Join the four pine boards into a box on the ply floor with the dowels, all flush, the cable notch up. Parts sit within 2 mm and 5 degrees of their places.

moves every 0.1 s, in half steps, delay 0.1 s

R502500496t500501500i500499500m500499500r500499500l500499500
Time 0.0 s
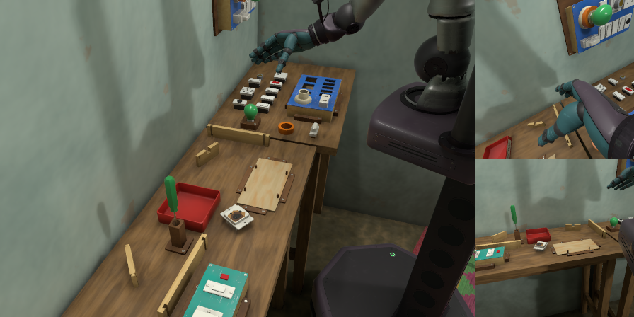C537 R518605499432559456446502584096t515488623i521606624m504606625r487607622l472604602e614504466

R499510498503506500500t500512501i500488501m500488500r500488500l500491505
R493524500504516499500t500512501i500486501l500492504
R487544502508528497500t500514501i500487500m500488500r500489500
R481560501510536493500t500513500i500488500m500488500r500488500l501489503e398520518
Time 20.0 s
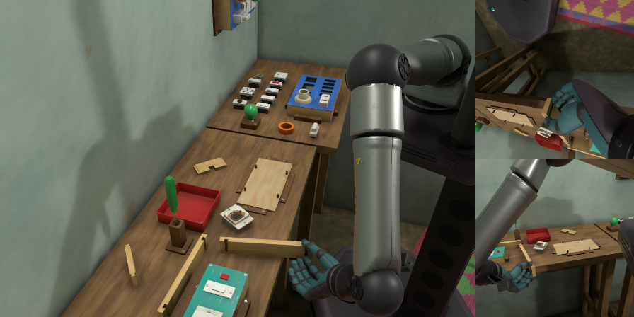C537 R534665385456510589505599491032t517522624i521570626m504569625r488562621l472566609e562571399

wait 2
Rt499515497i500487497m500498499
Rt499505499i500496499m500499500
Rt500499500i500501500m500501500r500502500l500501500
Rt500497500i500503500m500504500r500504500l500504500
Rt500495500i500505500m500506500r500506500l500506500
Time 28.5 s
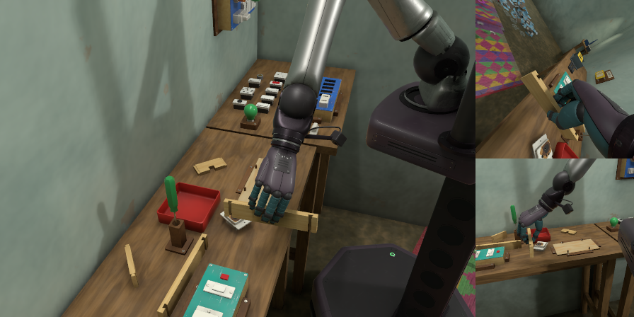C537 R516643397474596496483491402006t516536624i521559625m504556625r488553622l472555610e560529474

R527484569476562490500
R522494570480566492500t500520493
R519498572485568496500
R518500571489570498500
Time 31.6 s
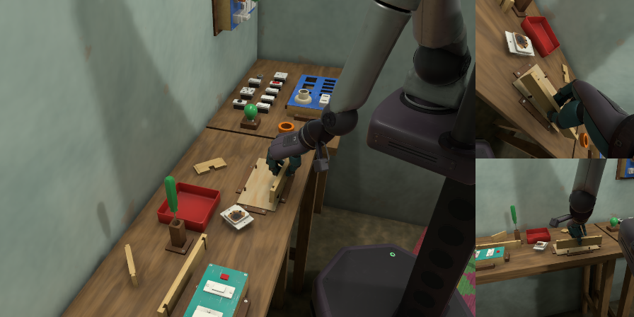C537 R528657445507595530402501520006t516536624i521559625m505556625r488553622l472555610e581522425

R498506501497490495500
R500506500
R500508497
R500506497500498500500
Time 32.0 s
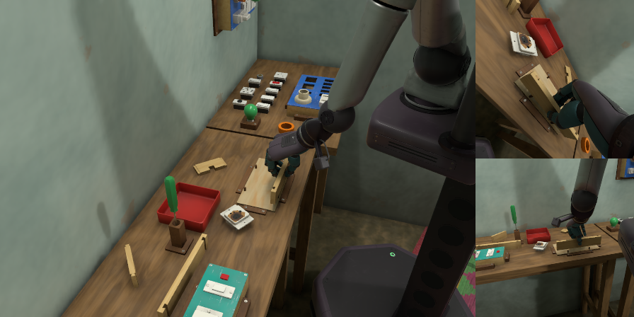C537 R527658446508595529401504515006t516536624i521559625m505556625r488553622l472555610e579522426

hold
R502504499
hold
hold
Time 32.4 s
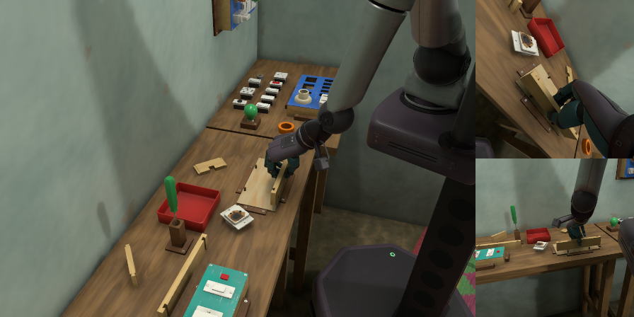C537 R527658445508595529401504514006t516536624i521559625m505556625r488553622l472555610e579522426

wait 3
R503502498
R503506498
R503508498
R502508496
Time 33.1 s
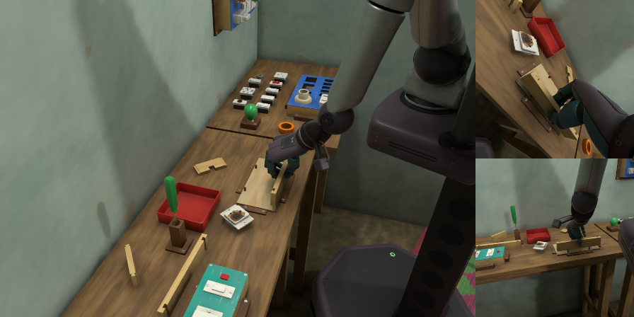C537 R527659446508595530401504514006t516536624i521559625m505556625r488553622l472555610e578523426

R502508496
R502510496500500500500
R503510498
R503510498
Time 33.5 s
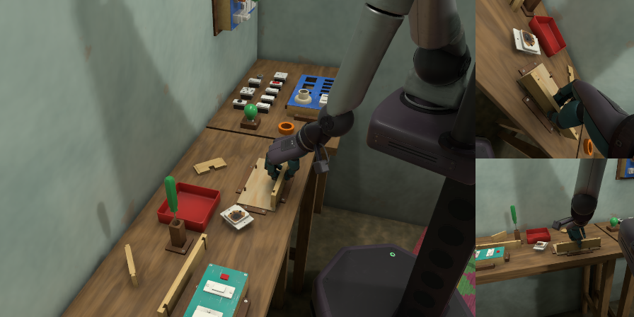C537 R527660445508595530401504514006t516536624i521559625m505556625r488553622l472555610e577524425

R502512499
R502512499
R502514496t498519493i499487495m500495498r500498499
R502512496
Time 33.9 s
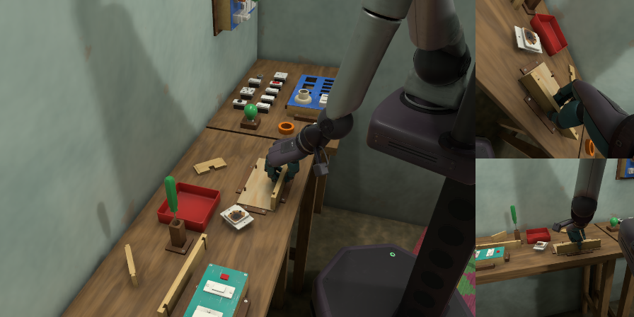C537 R527662446508595530401504514006t516536624i521559625m505556625r488553622l472555610e575526425

hold
R503500500
hold
hold
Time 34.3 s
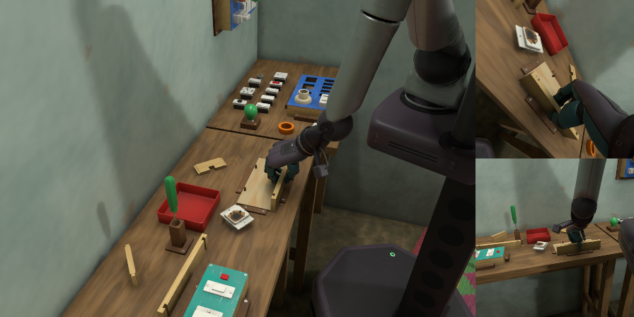C537 R527663445508595530401504514007t515536624i521559625m504556625r487553622l472555610e575526424

R503500498
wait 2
R502498496t499514495i499491497m500496498r500498499
Rt500504499i500497499m500499499r500499500
R502496496t500499500i500501500m500501500r500501500l500501500
R502490496t500497500i500503500m500503500r500504500l500504500
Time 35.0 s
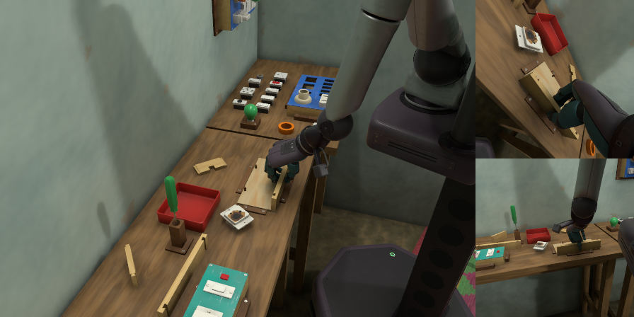C537 R527662445508595530401504514008t515535625i521559625m504557625r487554622l472555610e575526425

R501474494t500495500i500505500m500506500r500507500l500506500
R503452490500500503500t500488500i500513500m500512500r500516500l500513500
R502426479496498508500t500490500i500508500r500513500
R502404464493496515500t500494500l501508500
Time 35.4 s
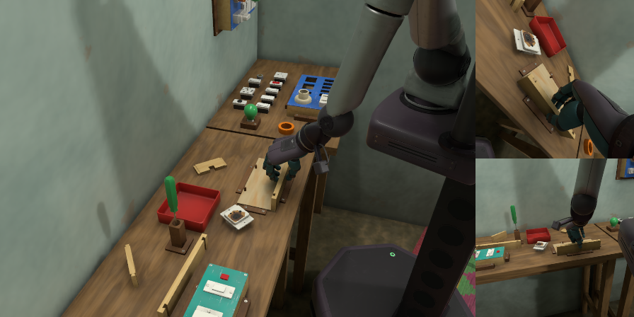C537 R527659445508595530401504514021t515529625i521566625m504564625r487562622l472562610e578523426

R498398435490494527500t500499500l500506499
R496404403484494540500
R490432375480494551500
R482460356476496556500l500501500
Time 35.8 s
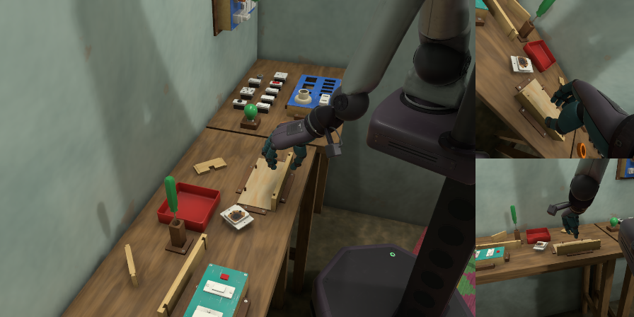C537 R526642434492597523401489512032t515523625i521570625m504570625r487570622l472572609e593513432

R470484345470498548500e480536436
R456496343465500537500e470542436
R439500350462502526500
R422500361462502519500
